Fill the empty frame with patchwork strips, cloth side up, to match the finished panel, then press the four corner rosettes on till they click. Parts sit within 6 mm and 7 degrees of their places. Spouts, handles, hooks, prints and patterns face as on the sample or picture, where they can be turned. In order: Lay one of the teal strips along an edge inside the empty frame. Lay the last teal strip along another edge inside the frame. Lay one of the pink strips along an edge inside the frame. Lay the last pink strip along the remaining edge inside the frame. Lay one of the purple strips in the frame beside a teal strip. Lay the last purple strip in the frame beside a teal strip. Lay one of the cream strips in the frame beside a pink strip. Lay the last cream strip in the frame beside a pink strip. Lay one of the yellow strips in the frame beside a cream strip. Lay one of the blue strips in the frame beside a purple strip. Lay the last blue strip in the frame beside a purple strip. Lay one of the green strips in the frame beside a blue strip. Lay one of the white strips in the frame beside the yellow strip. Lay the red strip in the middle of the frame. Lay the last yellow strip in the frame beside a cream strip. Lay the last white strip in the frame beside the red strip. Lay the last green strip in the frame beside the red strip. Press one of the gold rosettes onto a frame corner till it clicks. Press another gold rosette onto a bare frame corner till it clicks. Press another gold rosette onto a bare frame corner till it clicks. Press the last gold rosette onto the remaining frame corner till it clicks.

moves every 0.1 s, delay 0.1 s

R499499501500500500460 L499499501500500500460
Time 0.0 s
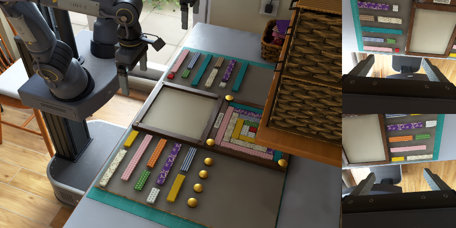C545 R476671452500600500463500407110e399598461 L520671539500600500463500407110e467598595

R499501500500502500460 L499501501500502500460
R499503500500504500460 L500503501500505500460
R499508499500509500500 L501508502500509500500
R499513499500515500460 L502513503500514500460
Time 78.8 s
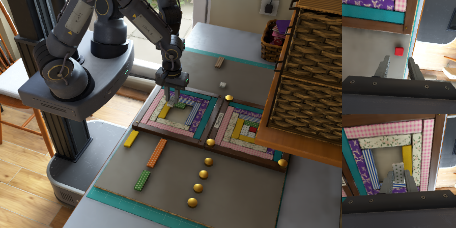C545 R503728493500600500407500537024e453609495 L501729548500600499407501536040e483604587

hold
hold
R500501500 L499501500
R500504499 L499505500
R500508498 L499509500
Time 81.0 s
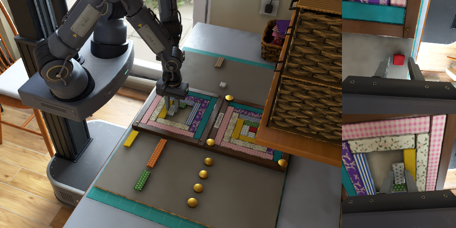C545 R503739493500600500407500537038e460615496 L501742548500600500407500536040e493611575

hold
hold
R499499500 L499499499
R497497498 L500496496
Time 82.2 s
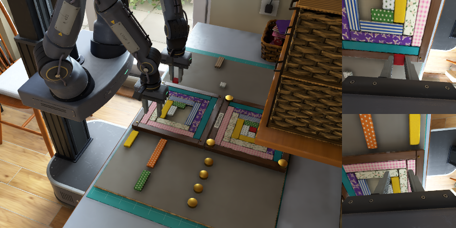C545 R482728473500600500407500537040e442602481 L508729520500600500407500536024e492611569

R462500467 L510499453
R468499473 L508500461
R476499480 L506499471
R485499488 L504499482
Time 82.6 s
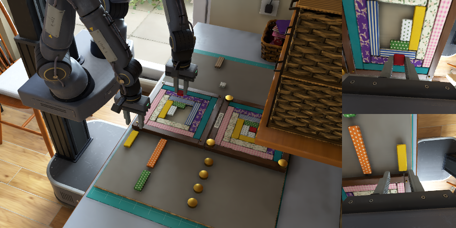C545 R468728460501600500407500537040e434600473 L512729503500600500407500536024e495617558

R492500494 L502499492500501500500
hold
L500500500
hold
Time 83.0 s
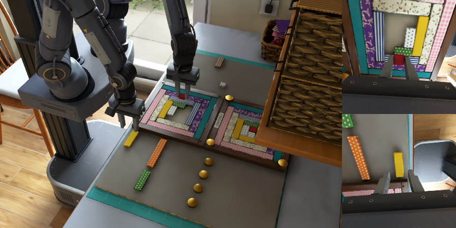C545 R466729459500600500407500537040e433600472 L513729500500600500407500537024e495618556

hold
R499500500 L499500500
R499504500 L498503496
R500509501 L497507491
R500514501 L495512485
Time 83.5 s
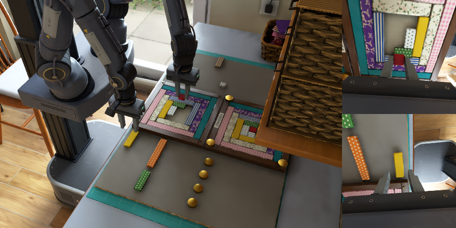C545 R466730459500600500407500537040e436601472 L512730499500600500407500537024e496619554

R499517501 L494514482
R499518501 L495513486
R499517501 L498511492
R500515501 L499509498
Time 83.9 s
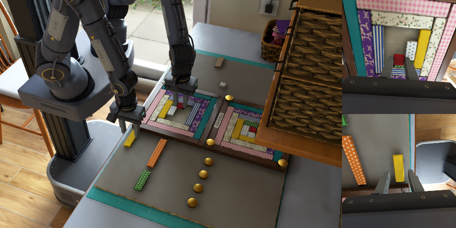C545 R466736459500600500407500537040e442604470 L511735493500600501407500537024e496623548

R500512501 L499508500
R500507501 L499506502
R499503501 L498504503
R499501501 L497502505
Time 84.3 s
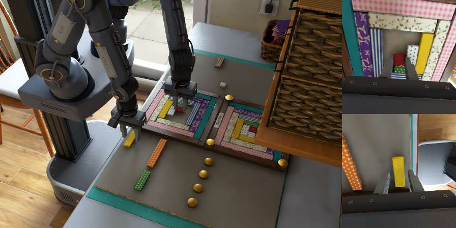C545 R466742459500600500407500537040e448608468 L511739493500600500407500537024e497625546

L498500505
hold
hold
L499499501
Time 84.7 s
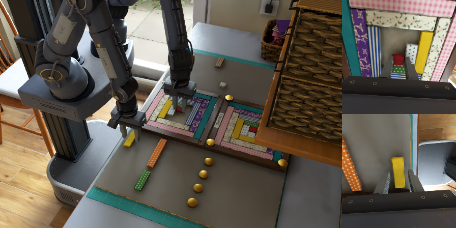C545 R466742459500600500407500537040e448608468 L510739493500600500407500537024e497624547

hold
hold
R499499500500501500460 L499499501500500500516
hold
hold
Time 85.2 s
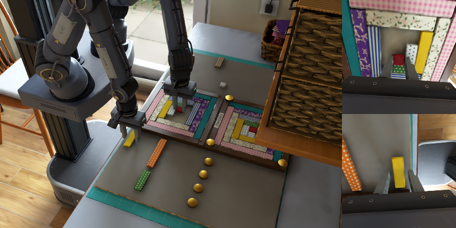C545 R466742459500600500407500537040e448608468 L510739493500600500407500537024e497624547

R500499501
hold
hold
R500499501500499500500 L501499501
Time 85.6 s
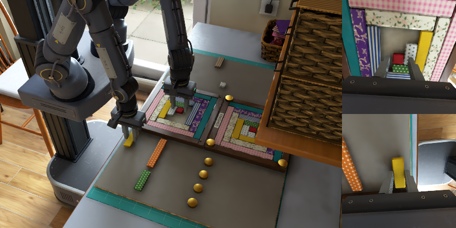C545 R466742459500600500407500537024e448608468 L510739494500600500407500537040e497624547

R500496501500496500500 L503497503
R501491502500492500500 L506492506
R503483504500487500500 L513484513
R506477506500483500500 L521479520
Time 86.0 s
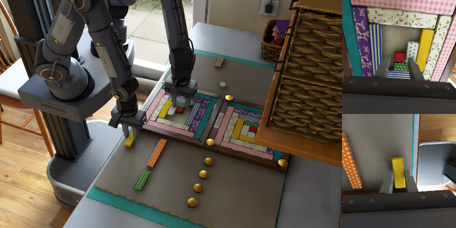C545 R467740459500600500404500529024e444605469 L512737495500600500407500537040e497623551

R509474508500481500500 L529479527
R512476510500480500500 L536482532
R514483512500480500500 L540489535
R516491513500480500500 L541495536
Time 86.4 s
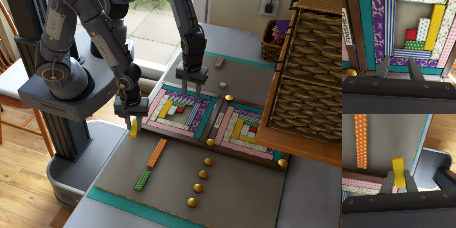C545 R471730463500600500400500502024e436601471 L526729507500600500407500537040e501620563

R518496513500480500500 L540499536
R518499514500480500500 L541499537
R518499515500480499500 L540499536
R518500515500480499500 L536499533
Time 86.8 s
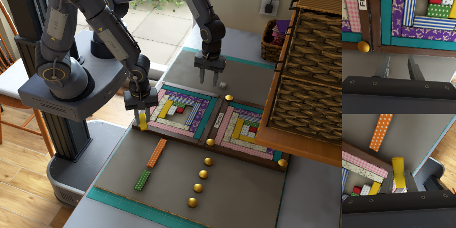C545 R479728468500600500404500472024e440602472 L543729523499600500407500537040e505623573

R518499514500481500500 L528499526
R518500514500481500500 L521500520
R518499514500480500500 L513500512
R518499514500480500500 L507499506
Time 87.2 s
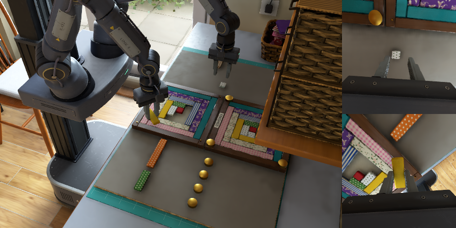C545 R487728475500600500416500446024e444605473 L555729533500600500407500537040e508626578

R517499513500480500500
R516500513500480499500
R514500511500481499500 L499499500
R511500509500481500500
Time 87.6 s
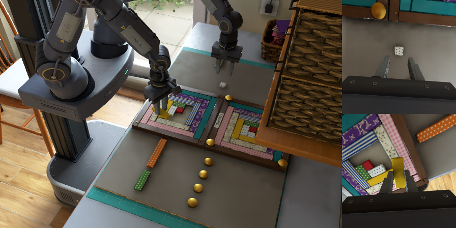C545 R495728480500600500436500423024e449607474 L556729534500600500407500537040e508626578

R508499507500481500500
R506499505500482500500
R503499503500487500500
R501500501500493500500
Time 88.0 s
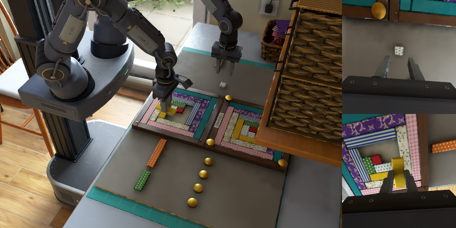C545 R498728483500600500459500409024e450608472 L556729534500600500407500537040e508626578

R500499500500497500500
hold
hold
hold
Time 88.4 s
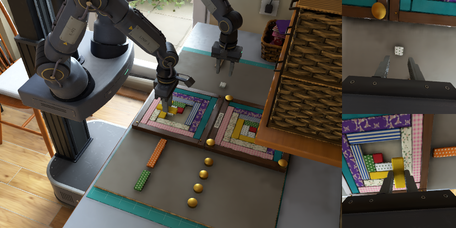C545 R499728483500600500463500407024e450609472 L556729534500600500407500537040e508626578

R500501500 L499501500
R502504499501500501500 L499505500
R506507498501500502500 L499510500
R511510496502500504500 L499514500
R514513495502500505500 L499517500
